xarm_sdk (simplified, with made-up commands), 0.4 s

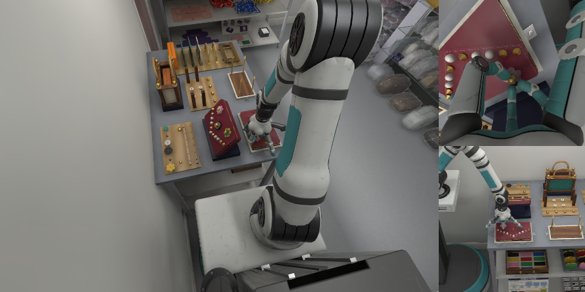R 453 -101 53, 0 0 -100, -5 100 0, 21, tips 0 -18 132, 112 -37 130, 11 15 133, -11 15 132, -112 -36 130. Base. Head -12 60. Camera 7 173 825, 49 -10 -87, -21 -98 0
arm.set_servo_cartesian([453.4, -100.7, 53.3, -179.9, 0.1, -177.1])
arm.set_gripper_position(111)
arm.move_thumb(0.0, -18.2, 132.5)
arm.move_index(111.8, -36.5, 129.9)
arm.move_middle(11.0, 14.9, 132.6)
arm.move_ring(-10.8, 14.7, 132.4)
arm.move_little(-111.5, -36.4, 130.4)
base.move(0.0, 0.0, 0.0)
head.move(-11.8, 60.0)

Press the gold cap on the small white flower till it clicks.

arm.set_servo_cartesian([453.1, -101.3, 59.8, -179.9, 0.0, -177.1])
arm.set_gripper_position(114)
arm.move_thumb(0.0, -18.6, 133.0)
arm.move_index(112.4, -36.8, 129.2)
arm.move_middle(11.0, 15.7, 133.1)
arm.move_ring(-10.9, 14.8, 132.3)
arm.move_little(-113.5, -36.4, 128.4)
base.move(0.2, 0.0, 0.0)
